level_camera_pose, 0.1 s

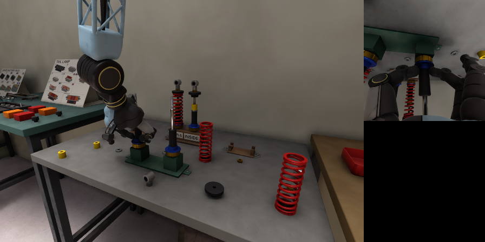R -157 254 608, 13 83 54, -95 -6 32, 22, tips 0 -24 158, 30 95 176, 0 21 160, -30 95 176. Camera 343, 0 30 95, 100 0 0
R461563402513583554405494532022t500500500i500500500m500500500r500500500

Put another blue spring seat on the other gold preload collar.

R461563402512583554405494530022t500499500m500501500r500499500
